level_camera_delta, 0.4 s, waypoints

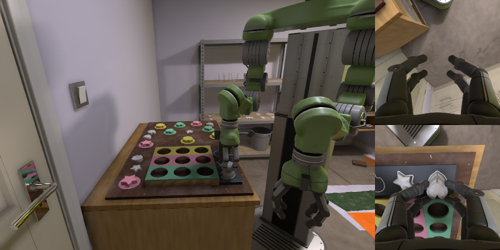R 143 380 639, 0 100 0, 2 0 -100, 29, tips 19 -23 146, 18 22 146, -18 21 145, -18 -22 146. L 266 377 382, 0 100 0, 87 0 -49, 41, tips 19 29 146, 18 -29 147, -18 -30 147, -18 29 147. Base. Camera 456, -1 33 95, 100 3 0

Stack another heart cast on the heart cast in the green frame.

R500518500500497500485t500507498i500489497m500490497r500510497 L500500500500500500499t500500500i500500500m500500500r500500500 B500500500
